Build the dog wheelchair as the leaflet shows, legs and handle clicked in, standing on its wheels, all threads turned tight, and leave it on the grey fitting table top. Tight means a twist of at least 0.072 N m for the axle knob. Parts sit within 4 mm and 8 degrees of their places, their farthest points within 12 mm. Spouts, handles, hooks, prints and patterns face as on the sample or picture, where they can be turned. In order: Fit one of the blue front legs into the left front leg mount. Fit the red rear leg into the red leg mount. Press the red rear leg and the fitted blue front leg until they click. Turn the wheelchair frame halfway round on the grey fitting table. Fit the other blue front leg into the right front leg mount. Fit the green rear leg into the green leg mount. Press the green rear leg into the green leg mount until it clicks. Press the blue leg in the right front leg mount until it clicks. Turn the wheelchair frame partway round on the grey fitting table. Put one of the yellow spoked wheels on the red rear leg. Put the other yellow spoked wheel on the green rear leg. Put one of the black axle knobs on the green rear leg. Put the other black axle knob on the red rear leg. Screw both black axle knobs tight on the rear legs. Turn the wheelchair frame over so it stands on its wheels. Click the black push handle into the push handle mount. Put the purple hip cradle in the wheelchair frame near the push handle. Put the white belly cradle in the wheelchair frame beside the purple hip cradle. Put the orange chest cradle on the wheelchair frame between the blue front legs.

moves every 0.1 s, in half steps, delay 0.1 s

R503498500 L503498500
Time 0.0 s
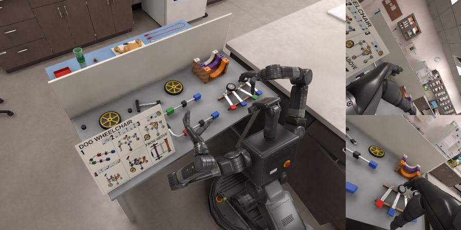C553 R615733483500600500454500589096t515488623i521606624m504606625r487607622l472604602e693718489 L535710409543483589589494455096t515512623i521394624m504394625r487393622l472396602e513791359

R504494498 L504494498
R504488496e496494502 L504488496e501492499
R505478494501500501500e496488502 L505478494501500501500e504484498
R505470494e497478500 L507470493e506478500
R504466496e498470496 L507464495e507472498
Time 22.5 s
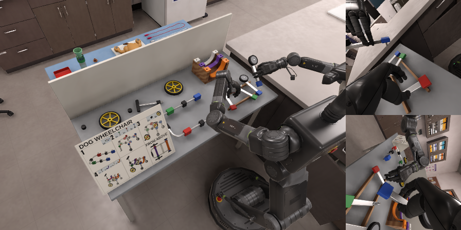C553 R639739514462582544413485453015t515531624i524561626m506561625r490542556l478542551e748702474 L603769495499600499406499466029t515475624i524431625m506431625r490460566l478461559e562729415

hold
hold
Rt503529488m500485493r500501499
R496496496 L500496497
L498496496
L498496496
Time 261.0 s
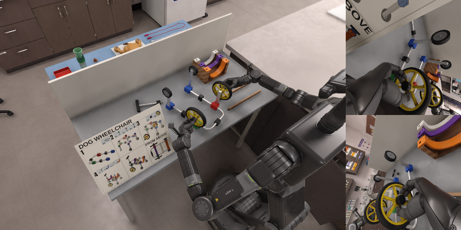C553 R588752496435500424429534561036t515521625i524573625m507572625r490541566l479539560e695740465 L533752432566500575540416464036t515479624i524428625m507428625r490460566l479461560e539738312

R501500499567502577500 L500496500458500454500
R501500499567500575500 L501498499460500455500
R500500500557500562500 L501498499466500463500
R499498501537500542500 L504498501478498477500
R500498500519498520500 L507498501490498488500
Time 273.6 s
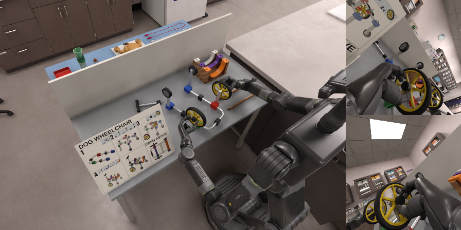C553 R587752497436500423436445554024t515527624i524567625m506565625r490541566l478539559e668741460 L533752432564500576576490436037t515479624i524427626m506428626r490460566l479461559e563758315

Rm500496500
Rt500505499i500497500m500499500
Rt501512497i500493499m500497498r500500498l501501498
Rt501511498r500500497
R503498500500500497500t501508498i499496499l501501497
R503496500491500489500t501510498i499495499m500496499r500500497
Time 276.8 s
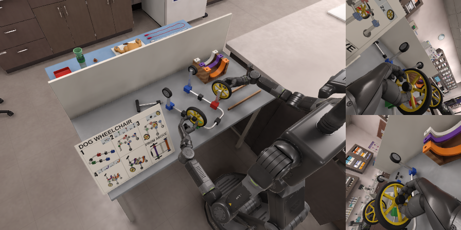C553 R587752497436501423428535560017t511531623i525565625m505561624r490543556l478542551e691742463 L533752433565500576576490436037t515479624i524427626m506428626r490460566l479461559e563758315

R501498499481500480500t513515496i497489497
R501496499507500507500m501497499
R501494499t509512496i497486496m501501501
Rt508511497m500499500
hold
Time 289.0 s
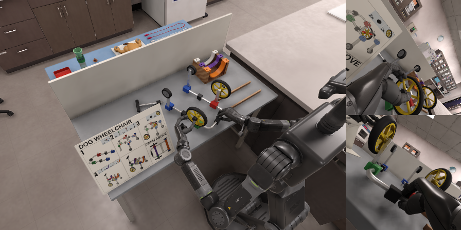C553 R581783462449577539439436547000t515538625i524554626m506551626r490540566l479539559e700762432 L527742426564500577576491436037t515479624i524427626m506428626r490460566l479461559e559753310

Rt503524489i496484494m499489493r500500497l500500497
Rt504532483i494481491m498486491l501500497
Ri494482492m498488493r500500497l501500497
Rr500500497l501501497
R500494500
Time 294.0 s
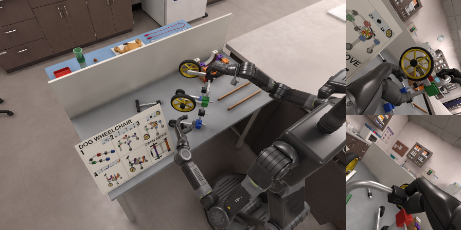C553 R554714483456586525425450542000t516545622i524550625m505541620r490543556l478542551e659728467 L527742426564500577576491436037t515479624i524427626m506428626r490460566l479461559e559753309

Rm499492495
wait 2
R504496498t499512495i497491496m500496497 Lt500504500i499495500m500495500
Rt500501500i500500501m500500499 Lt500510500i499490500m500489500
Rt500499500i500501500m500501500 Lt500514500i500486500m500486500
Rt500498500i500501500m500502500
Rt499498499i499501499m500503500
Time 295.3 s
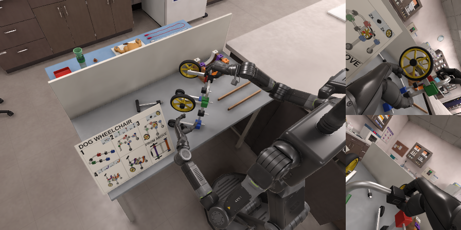C553 R554713483456586525425450542011t516533623i524562626m506557622r490542558l478541553e659728467 L527742426564500577576491436066t515494625i524413626m506413626r490460566l479461559e559753310

R503500500t500482500i500518499m500517501r500500504l500500503
Rt500487500i500514499m500514500r500500502l500500503
Rt500493500r500500502
Rt500498500
Ri500502500r500500502l501500502
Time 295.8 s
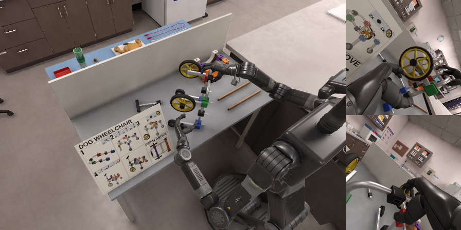C553 R554713483456587525425450542065t515506624i524586625m507586625r490541564l478539558e659728467 L527742426564500577576491436066t515494625i524413626m506413626r490460566l479461559e559753310

Rr500499501
R506490497r500499501e505486510 L506498497
R514476494r500499501e512470522 L509498490
R522462490e513464525 L515496481
R525454487e508472518 L521496473
R530448479 L525498466
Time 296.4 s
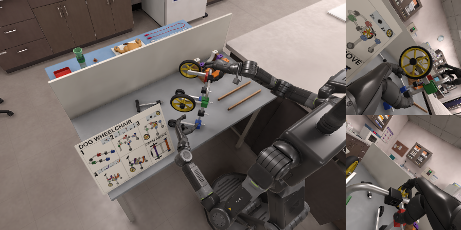C553 R557708481456586525425450543066t515506624i524587625m507587625r490540566l479539560e661722471 L529742423564500577577491436066t515494625i524413626m506413626r490460566l479461559e561753306

R535444467 L529498459
R542444454 L529498459
R547448440 L527498465
R544456440500498500500 L521498473
R532468456 L515498481
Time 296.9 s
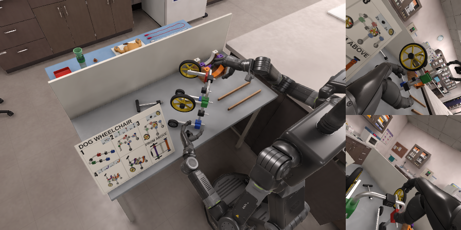C553 R566696471456586525425450542066t515506624i524587625m506587625r490540566l479539560e661718473 L535742414564500577577491436066t515494625i524413626m506413626r490460566l479461559e568752298

R519482476 L509498490
R508492491
L501498501
hold
hold
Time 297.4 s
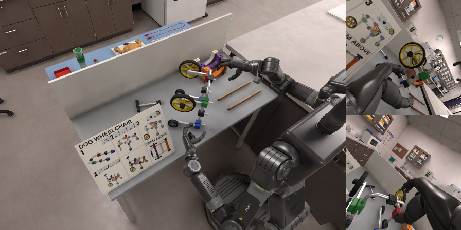C553 R570691465456586524424450542066t515506624i524587625m507587625r490540566l479539560e660716473 L537742411564500577577491436066t515494625i524413626m506413626r490460566l479461559e571751296

hold
hold
R501500501
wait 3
B502500505
R503498503 B506500518
B512499536
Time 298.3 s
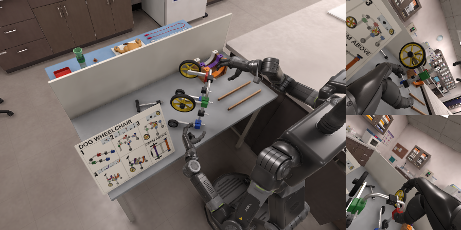C553 R569691465456586524424450541066t515506624i524587625m506587625r490540566l479539560e659716473 L537742411564500577577491437066t515494625i524413626m506413626r490460566l479461559e571751296

B517499551
B520499559
B521500560
B518500554
B513500539
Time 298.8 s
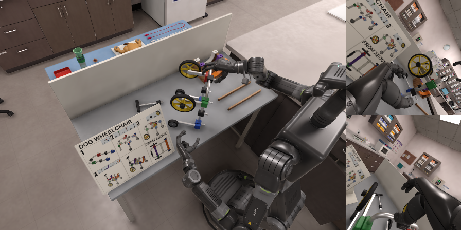C553 R548691457452586516418450527066t515506624i524587625m506587625r490540566l479539560e635716482 L526742398549500587587491452066t515494625i524413626m506413626r490460566l479461559e580751291

B507499522
hold
hold
hold
hold
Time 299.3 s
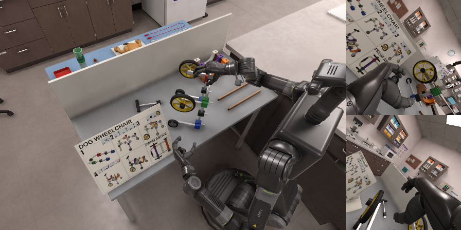C553 R540691453451586512416450521066t515506624i524587625m506587625r490540566l479539560e624716484 L522742392542500591590491458066t515494625i524413626m506413626r490460566l479461559e585751290

hold
hold
hold
hold
L503498503
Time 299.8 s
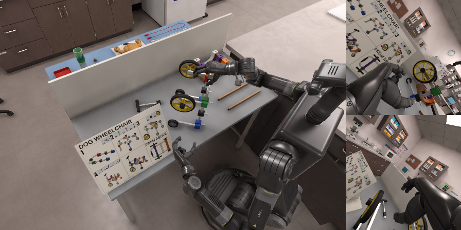C553 R539691453451586512416450521066t515506624i524587625m506587625r490540566l479539560e625716484 L522742392542500591590491458066t515494625i524413626m506413626r490460566l479461559e585751290

R504498504501500501500 L506502511496500504500
R509496508506500503500 L512506522491502510500
R512494514509498505500 L520508537484504518500
R516494518510498507500 L527512551478504521500
R521492522512498508500 L534516555476504524500
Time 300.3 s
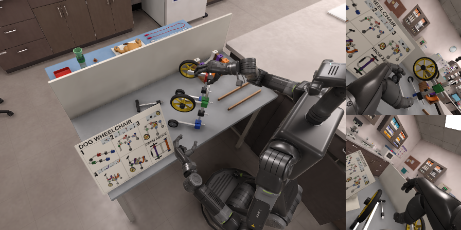C553 R541691454449585515417447518066t515506624i524587625m506587625r490540566l479539560e626716485 L524744396543509590590494457066t515494625i524413626m506413626r490460566l479461559e582750289

R525490526516498509500 L539520552474506528500
R527492527517498510500 L542522546474510528500
R527494524517498510500 L545522543476510527500
R527494521519496509500 L546522539477510528500
R528494523520496510500 L547524535477510528500
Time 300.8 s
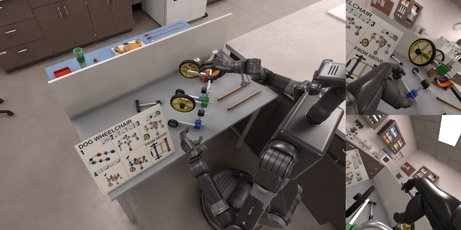C553 R546689461442577525422439509066t515506624i524587625m506587625r490540566l479539560e635718490 L534751410543539581587505451066t515494625i524413626m506413626r490460566l479461559e572748291

R527498521517498510500 L547524529477512528500
R525500520517498510500 L545524528477512528500
R525500517519496509500 L542524525477512528500
R525500517519496509500 L542524522479514529500
R525502517519496509500 L541522521480514528500
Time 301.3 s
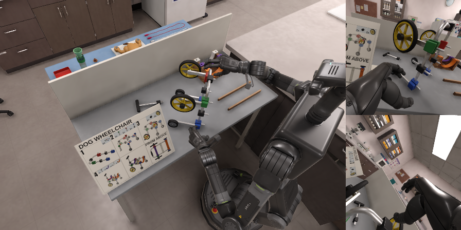C553 R553688466434566536428431495066t515506624i524587625m506587625r490540566l479539560e647721494 L546759417538565566579515440066t515494625i524413626m506413626r490460566l479461559e572754299

R525504514519496509500 L539522519480514528500
R523508513519496509500 L538522518482514529500
R523508513519496509500 L535520518482514529500
R523508513519496509500 L532518515482512529500
R522510512520496510500 L529518516483514531500
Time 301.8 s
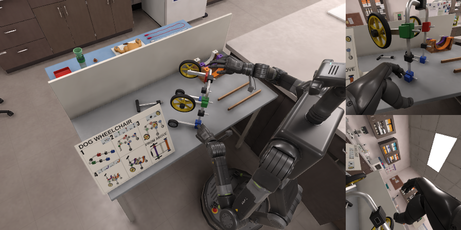C553 R559689471428553544434427480066t515506624i524587625m506587625r490540566l479539560e661724495 L556766422525584548565522427066t515494625i524413626m506413626r490460566l479461559e571758307

R519512512519496509500 L528518514483514531500
R520512513519496509500 L525518514483514531500
R520512513519496509500 L522514515483512531500
R520514513520494508500 L522514515483512531500
R519516512520494508500 L519512515485512532500
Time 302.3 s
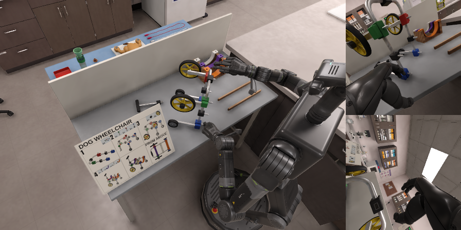C553 R564692475422538550442427464066t515506624i524587625m506587625r490540566l479539560e676727494 L562771425504595532548526416066t515494625i524413626m506413626r490460566l479461559e571761316

R518516513519496509500 L516512515485512532500
R518518513517496508500 L515510516485512532500
R515518513519494506500 L513508515486512530500
R515520513520494508500 L511506515487512532500
R515522513520494508500 L511506515486512533500
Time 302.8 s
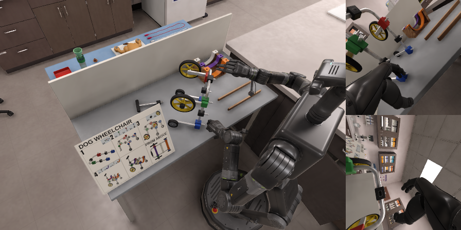C553 R569696478417523551449431449066t515506624i524587625m506587625r490540566l479539560e690728491 L565774429479596519531525408066t515494625i524413626m506413626r490460566l479461559e571763325

R515522513519494506500 L509502517489512533500
R513522515519496506500 L506502517489510533500
R513524515520496508500 L506498517489510533500
R512524514520494508500 L506498517489510533500
R512524514519494506500 L505494518492510533500
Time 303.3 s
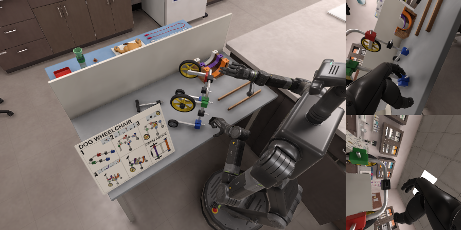C553 R573702483414508550457438434066t515506624i524587625m506587625r490540566l479539560e699734484 L567775433451587511514520403066t515494625i524413626m506413626r490460566l479461559e571764334

R511526515519494506500 L504494520490508534500
R511528515520494505500 L504490520492508536500
R509530514522494506500 L504488520493510534500
R509530514522494506500 L504486520493508534500
R508530512519496506500e496530469 L502486518495508536500
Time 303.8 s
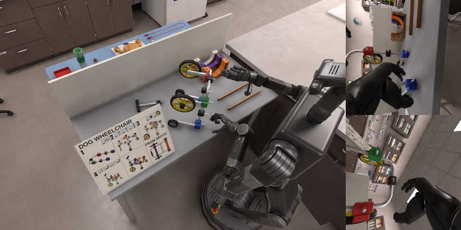C553 R577709487411494545464449422066t515506624i524587625m506587625r490540566l479539560e702742475 L567772439427568510500514401066t515494625i524413626m506413626r490460566l479461559e571764342

R508530512519496506500e494528471 L504482520495508536500
R508532510520494505500e493522478 L504480520495506536500
R506532511520494505500 L504476517496506537500
R506534511520494505500 L505476515497506536500e488492525
R505536510520496505500 L505472515499506537500
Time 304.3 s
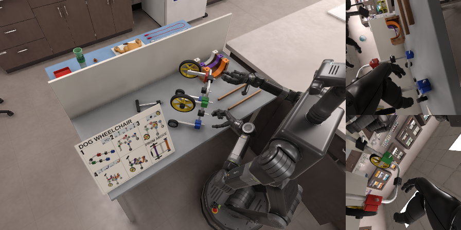C553 R579717490409481538471463412066t515506624i524587625m506587625r490540566l479539560e701748468 L568767444409540512490507401066t515494625i524413626m506413626r490460566l479461559e570763349

R503536508520496505500 L505470515499506537500
R503536508520496505500 L506466511500504535500
R503536508520494505500 L506464508502504537500
R502538507520494505500 L507462504502504537500
R500538506520496502500 L506462500503504535500
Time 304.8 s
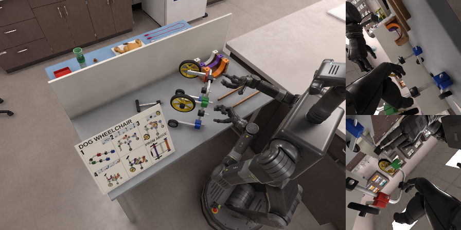C553 R581727492409470529477479405066t515506624i524587625m506587625r490540566l479539560e698752466 L570757448402507516484502401066t515494625i524413626m506413626r490460566l479461559e568761355

R499538504520498502500 L504460496505502537500
R499536504519496503500 L502458489505502537500
R499530504516496503500 L502458483506502535500e475486501
R499524504513498501500 L500458479509500532500e473486500
R497518503510500501500 L499468483507500525500
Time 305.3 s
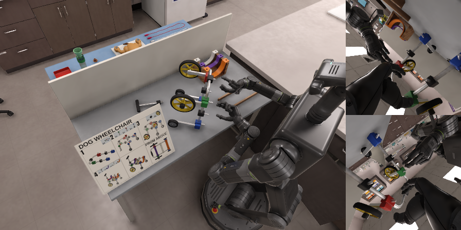C553 R581737494409462520481495402066t515506624i524587625m506587625r490540566l479539560e694753466 L571745447405474518481499402066t515494625i524413626m506413626r490460566l479461559e563758356

R497512500507500501500 L499478489504500517500
L498488493
hold
hold
hold
hold
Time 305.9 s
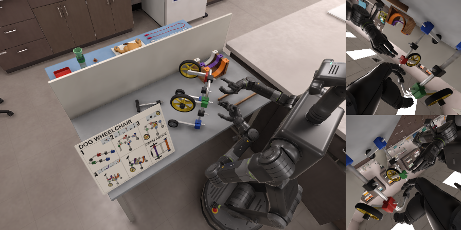C553 R581740494410461518481500402066t515506624i524587625m506587625r490540566l479539560e692753466 L572740444410461517481500402066t515494625i524413626m506413626r490460566l479461559e560757355

hold
R497498497 L498498496
R496498496 L497498494
hold
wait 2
R485492502 L483494501
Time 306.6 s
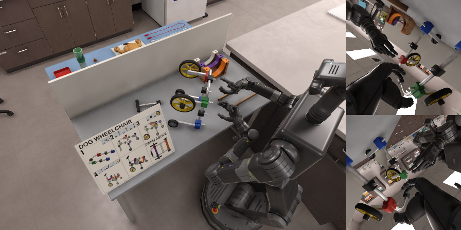C553 R581740494410461518481500402066t515506624i524587625m506587625r490540566l479539560e692753466 L571739444410461517481500402066t515494625i524413626m506413626r490460566l479461559e559757355

R469486504 L466488504
R455482505 L454482506
R449480505 L448480507500502500500
R454480506 L452480508
R461482508 L458482508
